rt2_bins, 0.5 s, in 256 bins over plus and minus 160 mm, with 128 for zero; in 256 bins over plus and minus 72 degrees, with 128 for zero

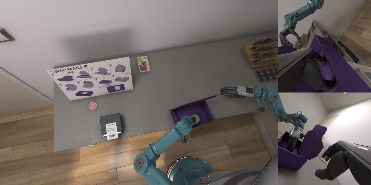R 545 -210 931, 31 53 -79, 40 68 62, 40, tips 15 19 125, 21 74 125, 4 74 125. L 496 15 817, 35 -1 -94, -2 100 -2, 59, tips 12 -11 124, 18 -84 125, 4 -86 125. Base. Camera 386 373 1812, 34 -11 -93, -31 -95 0

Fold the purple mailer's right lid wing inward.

0 117 148 124 128 128 131 149 128 128 128 128 128 128 128 128 128 128 128 128 128 128 128 91 128 128 128 128 128 128 128 128 128 128 128 128
